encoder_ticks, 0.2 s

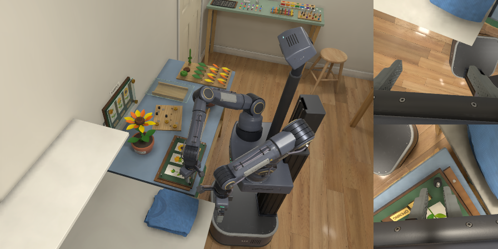R joints -26 75 37 74 -56 68 -56, 407 187 61, 0 0 -100, 70 71 0, 25. L joints 9 -7 -23 107 -21 69 -26, 281 443 253, 0 0 -100, 0 -100 0, 110. Torso joints 499. Base. Camera 418 1011 1335, 1 -69 -72, -100 -4 2
1756,2899,2474,2890,1407,2822,1413,25,2150,1967,1784,3269,1808,2839,1747,110,499,0,0,2048

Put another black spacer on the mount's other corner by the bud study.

1818,2846,2482,2950,1406,2822,1400,25,2149,1966,1785,3267,1808,2841,1748,110,498,0,0,2048
